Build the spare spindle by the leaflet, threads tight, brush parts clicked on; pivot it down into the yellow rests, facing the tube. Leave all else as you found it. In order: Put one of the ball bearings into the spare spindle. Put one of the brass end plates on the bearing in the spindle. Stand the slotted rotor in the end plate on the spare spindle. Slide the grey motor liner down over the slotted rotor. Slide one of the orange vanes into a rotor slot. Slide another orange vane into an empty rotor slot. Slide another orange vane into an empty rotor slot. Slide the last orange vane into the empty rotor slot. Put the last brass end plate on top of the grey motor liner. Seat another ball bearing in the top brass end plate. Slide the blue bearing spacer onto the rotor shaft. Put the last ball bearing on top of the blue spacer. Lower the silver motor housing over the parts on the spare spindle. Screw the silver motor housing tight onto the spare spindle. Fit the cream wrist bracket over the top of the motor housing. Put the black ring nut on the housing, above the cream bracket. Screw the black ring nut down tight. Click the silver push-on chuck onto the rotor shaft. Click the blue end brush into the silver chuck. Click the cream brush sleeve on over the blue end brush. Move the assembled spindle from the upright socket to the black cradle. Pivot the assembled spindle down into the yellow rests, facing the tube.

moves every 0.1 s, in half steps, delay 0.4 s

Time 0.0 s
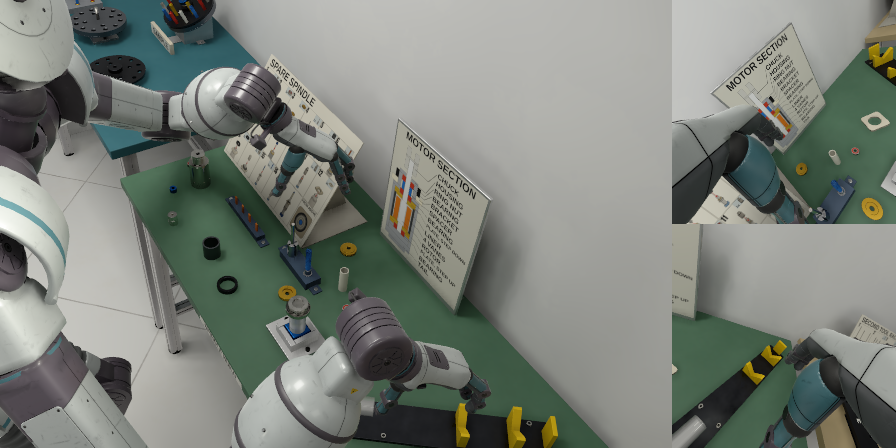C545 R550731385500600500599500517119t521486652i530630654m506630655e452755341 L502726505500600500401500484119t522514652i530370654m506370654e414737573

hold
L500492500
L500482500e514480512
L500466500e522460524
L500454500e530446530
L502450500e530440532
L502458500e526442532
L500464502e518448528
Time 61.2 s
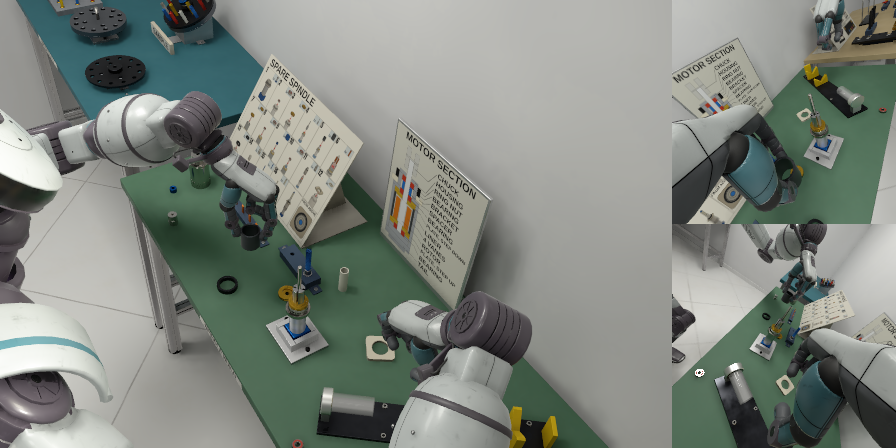C545 R543731403500600500450500587027t524525633i525591635m509554593e513724293 L475735480498599483401500511019t521471653i523417655m509445579e357738539

L554466441
L543484455500502497500t503486497m500499500
L531506469500502497500
L516532484
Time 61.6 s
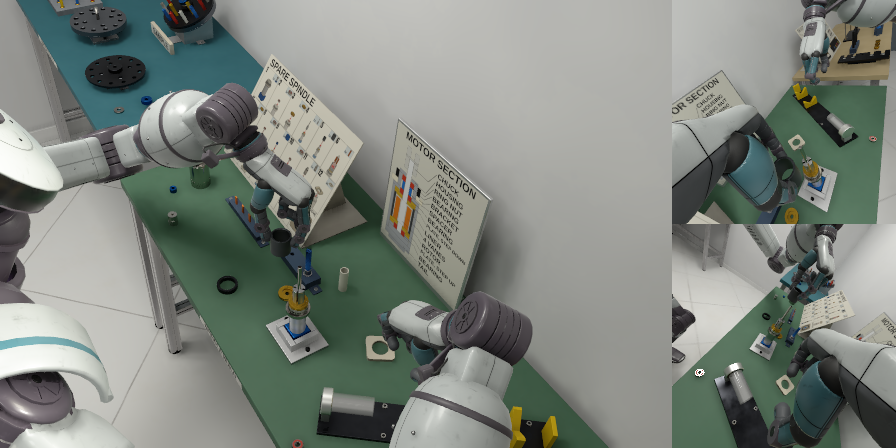C545 R543732403500600500450500587027t524525633i525591635m509554593e513724293 L491721463496599483402499520019t521471653i523417655m509445579e390736535

L505552494
L498564499
L497564500
L497550500
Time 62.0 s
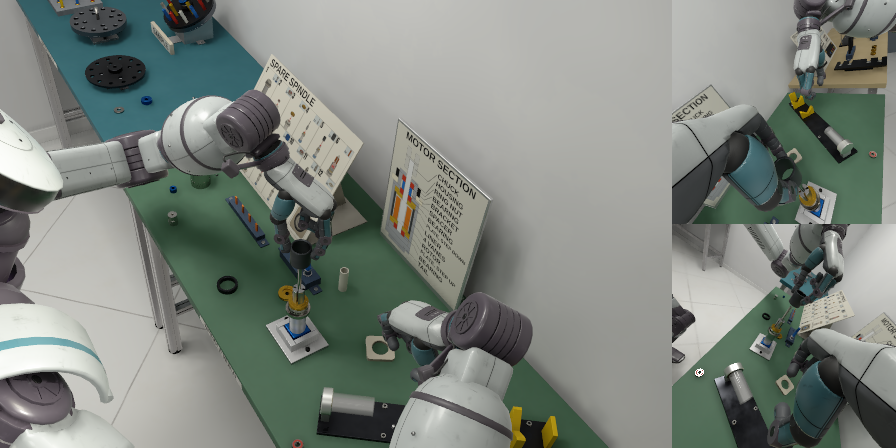C545 R543732402500600500450500587027t524525633i525591635m509554593e513724293 L499721453496599483402500522020t522471653i523417655m509444579e405736529

L500532500
L500514500
hold
hold
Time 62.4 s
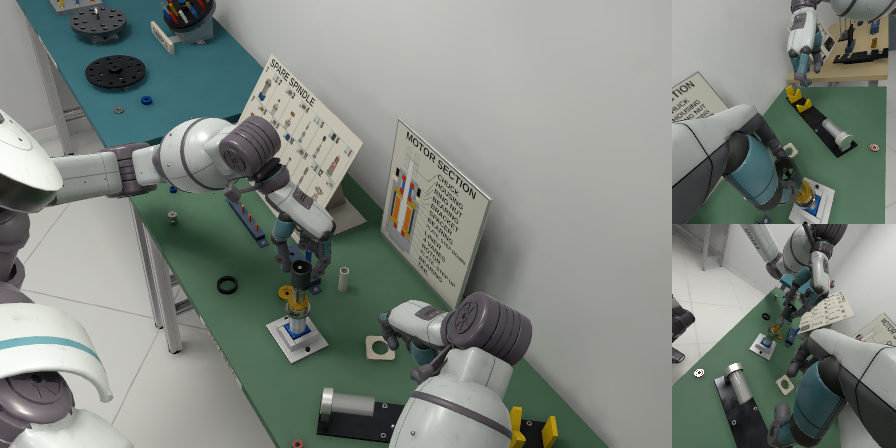C545 R543731403500600500450500587027t524525633i525591635m509554593e513724293 L499733453496598483402500522020t522471653i523417655m509444579e400741528

hold
L498502499
L497506497
L497508497
L498506499
L500504500
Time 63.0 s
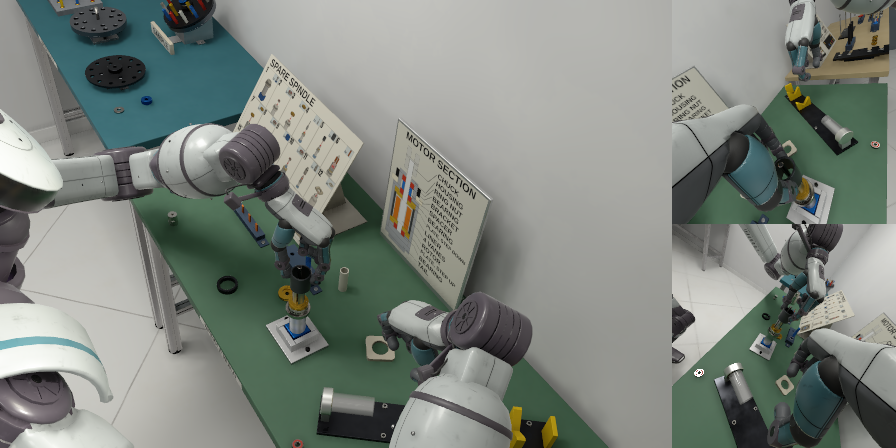C545 R543732403500600500450500587027t524525633i525591635m509554593e513724293 L499735453497599483402500521020t522471653i523417655m509444579e398744527

L500504500
L500504500
L500504500
L499506502
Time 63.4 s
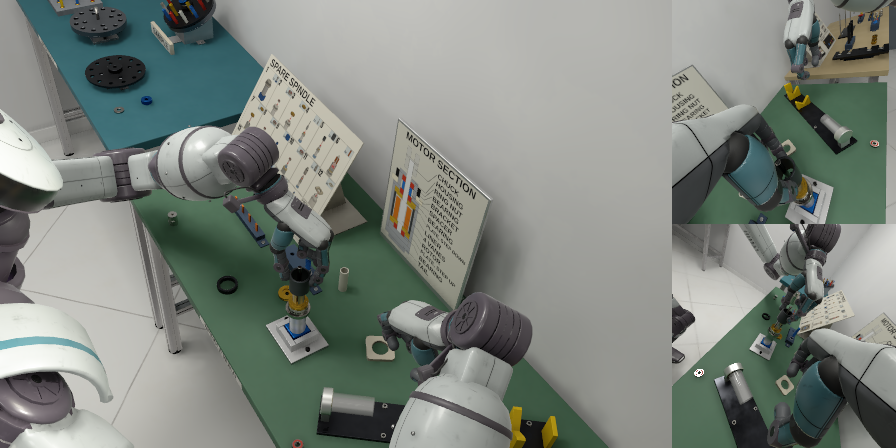C545 R543732403500600500450500587027t524525633i525591635m509554593e513724293 L499737453497599483402500521020t522471653i523417655m509444579e397744527

L500510500
L498510499
L498510499
L500510500
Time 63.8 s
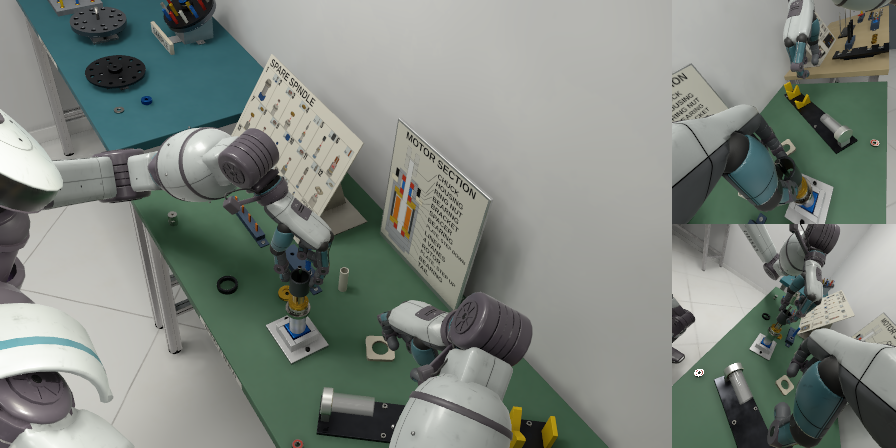C545 R543732403500600500450500587027t524525633i525591635m509554593e513724293 L499738453497599483402500521020t522471653i523417655m509444579e396745527

L500510500
L500510500
L500510500
L500510500
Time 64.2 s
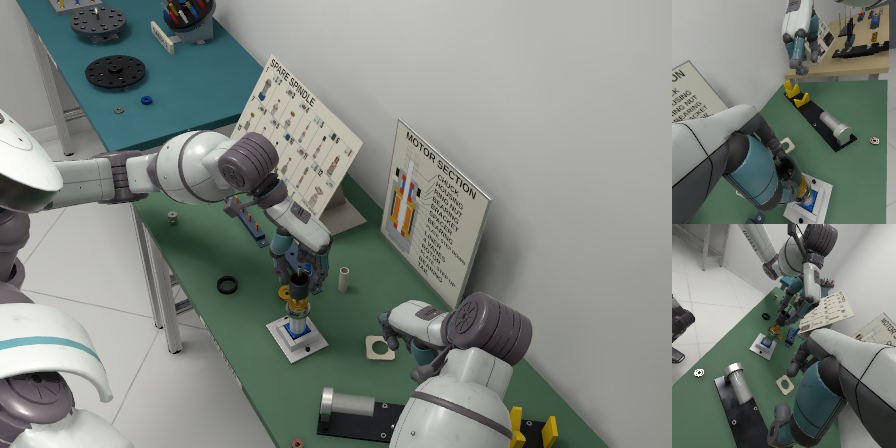C545 R543732403500600500450500587027t524525633i525591635m509554593e513724293 L498740453497599483402500521020t522471653i523417655m509444579e395746527

L500512500
L500512500
L500510500
L500508500
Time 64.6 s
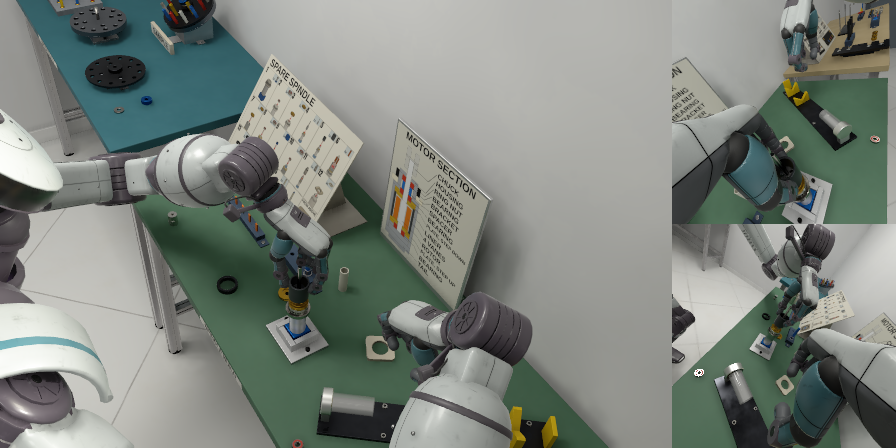C545 R543732403500600500450500587027t524525633i525591635m509554593e513724293 L498742453497598483402500521020t522471653i523417655m509444579e394747527

L500506500
L500504500
L500502500
L500504500
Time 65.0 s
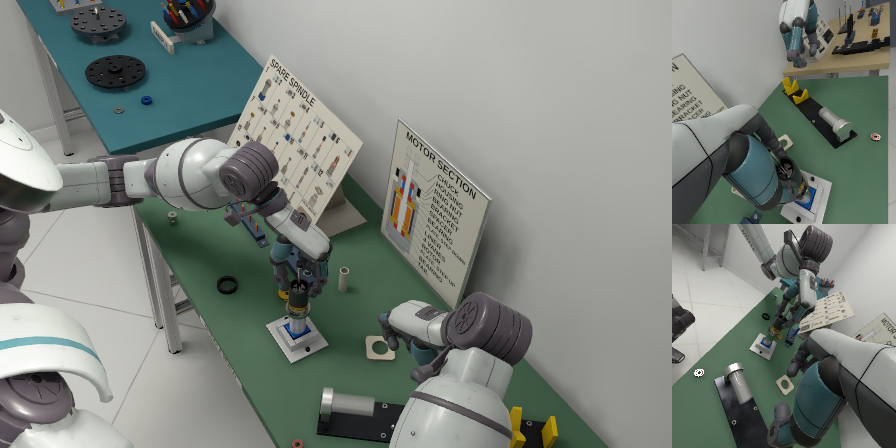C545 R543732403500600500450500587027t524525633i525591635m509554593e513724293 L498745453497599483402500521020t522471653i523417655m509444579e393748526

L500504500
L500504500
L500500500
hold
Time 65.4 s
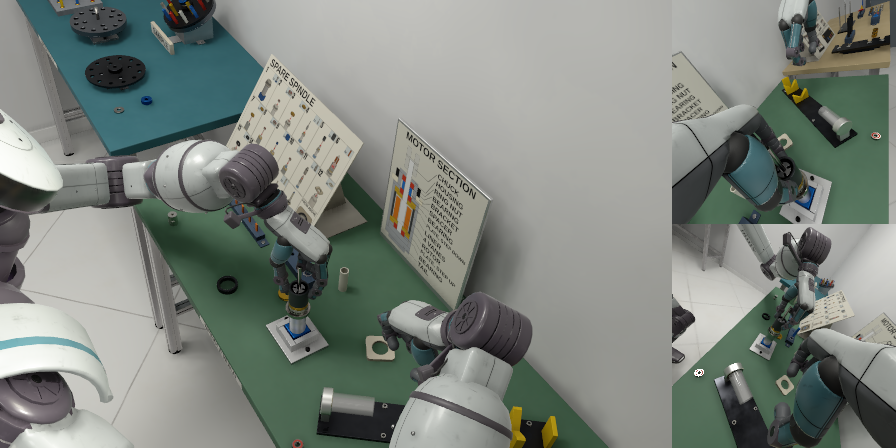C545 R543732403500600500450500587027t524525633i525591635m509554593e513724293 L499746453497598483402500521020t522471653i523417655m509444579e392749526

L500500500
hold
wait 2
Lt501493499i501507498
Lt500499500i500501500
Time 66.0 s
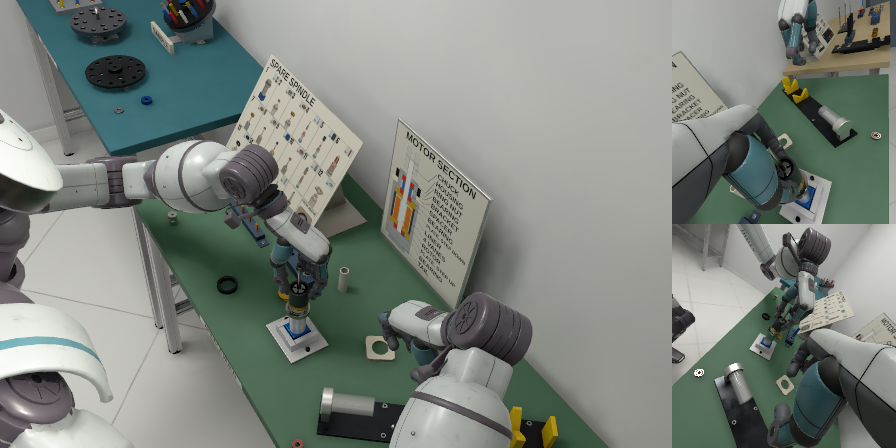C545 R543732403500600500450500587027t524525633i525591635m509554593e513724293 L498746453497599483402501521020t522471653i523417655m509444579e392749526

Lt500501500i500499500
hold
Lt500501500i500499500
Lt500501500i500499500
Lt500505500i499495500m500500501
Lt500506500i499493500m500501506
Lt500504500i499495499m500500507
Lt499500500m500500507
Lt500498500m499500507
Lm499501506
L500498500m500501505
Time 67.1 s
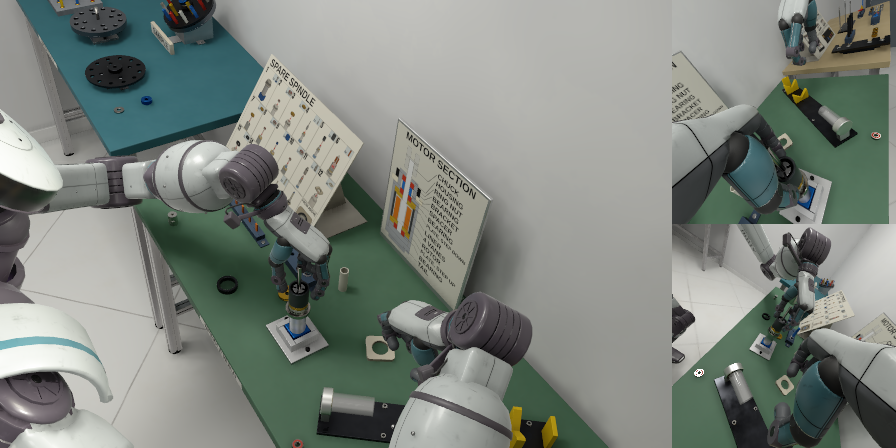C545 R543732403500600500450500587027t524525633i525591635m509554593e513724293 L498746453497599483402500521030t522477653i522409655m509445582e392749526

Lt500499500m500500502
Lm500500502
hold
L500488500
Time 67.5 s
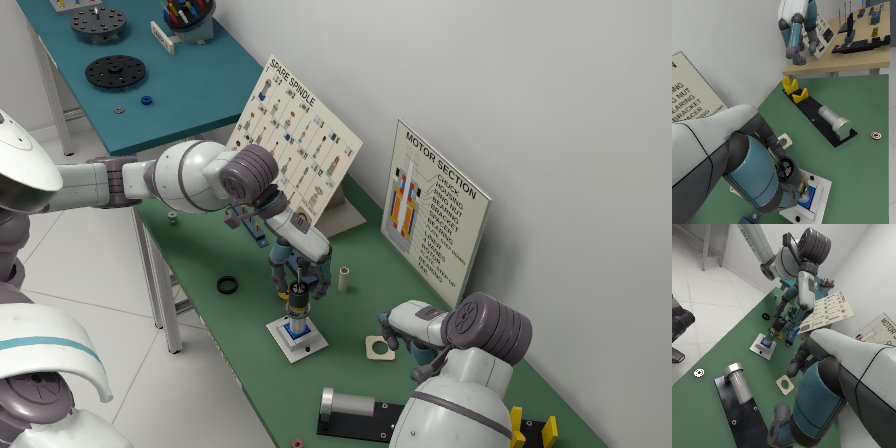C545 R543732403500600500450500587027t524525633i525591635m509554593e513724293 L498746453497599483402500521029t521476653i522408654m508445590e392749526

L500470500
L500446500
L502422501
L502410501
L500416503
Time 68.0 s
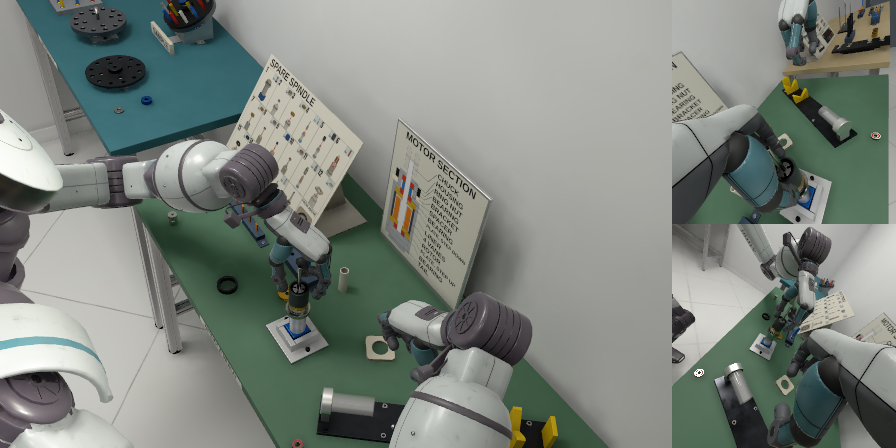C545 R543732403500600500450500587027t524525633i525591635m509554593e513724293 L498745453497598483402500521028t522476653i522408654m508446593e393748526

L495432512
L490450525502496501500
L480474546502488501500
L469498565503482500500
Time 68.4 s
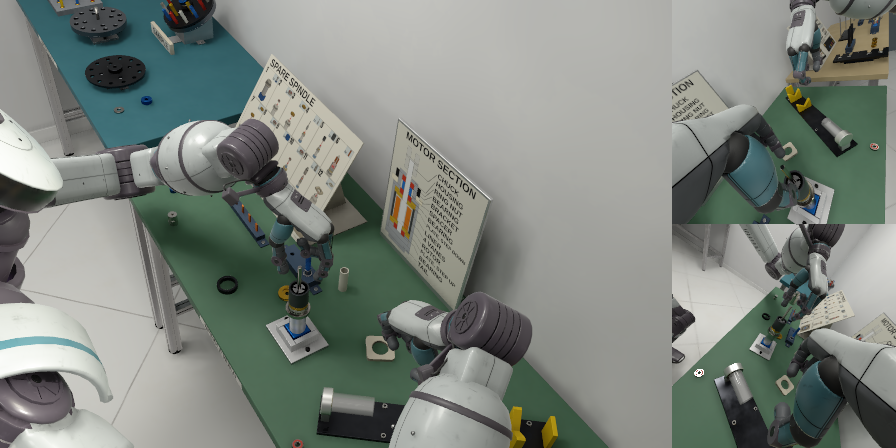C545 R543731403500600500450500587027t524525633i525591635m509554593e513724293 L499730453497599483402501521028t522476653i522408654m508446593e400741528

L462522583506476499500
L455540595507468498500
L451556603508460499500
L451566603510456500500
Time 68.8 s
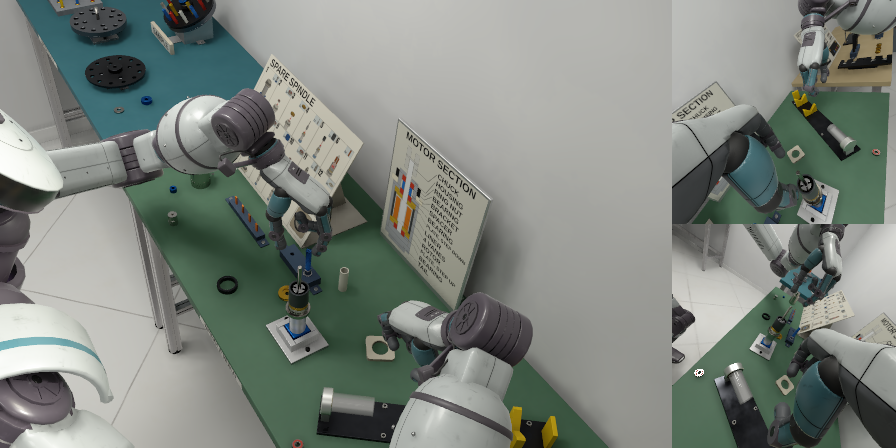C545 R543732402500600500450500587027t524525633i525591635m509554593e513724293 L496719458497599484402500518028t522476653i522408654m508446593e401735531

L454572599511454499500
L457578596511452499500
L458582592511454499500
L459586591511454499500
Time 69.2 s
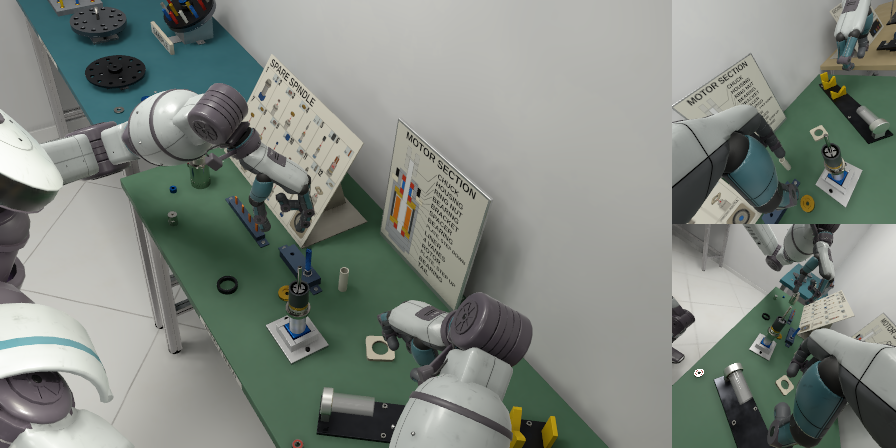C545 R543732403500600500450499587027t524525633i525591635m509554593e513724293 L487727478502599488400501494028t522476653i522408654m508446593e380736538

L461586585511458499500
L464584574510464498500e428502490
L470576561508472499500
L477568546506478499500
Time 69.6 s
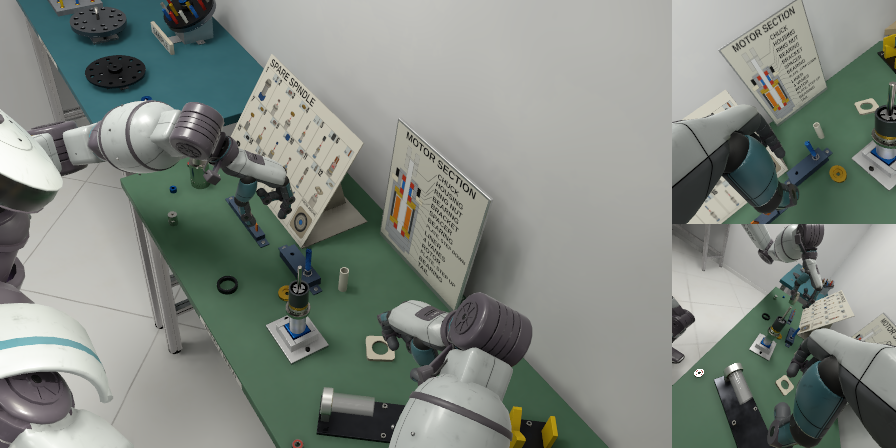C545 R543731403500600501450499587027t524525633i525591635m509554593e513724293 L478743500505600495408503461028t522475653i522408654m508446593e356738539

L487556531504486498500
L493542518503492500500
L496526507
hold
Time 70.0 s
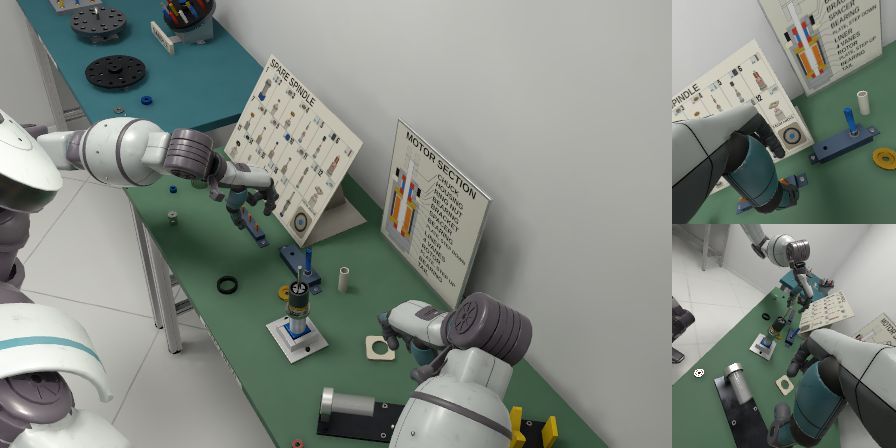C545 R543731403500600500450500587027t524525633i525591635m509554593e513724293 L471760516507600503422507438028t522475653i522408654m508446593e340739537

L500502500
hold
hold
L504502508t500497500i500502500
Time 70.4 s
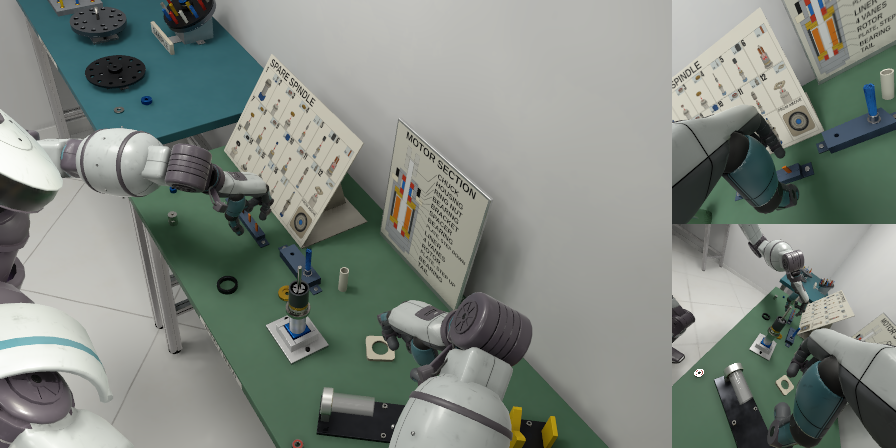C545 R543732403500600500450500587027t524525633i525591635m509554593e513724293 L469770521507600505426508433028t522475653i522408654m508446593e336741535

L506504515t500493500i501506500
L507506519t500490500i501509500
L509506520t500489500i501510500
L509510518501502498500t500498500i500504500
L507512514t500497499i500503499m500500499
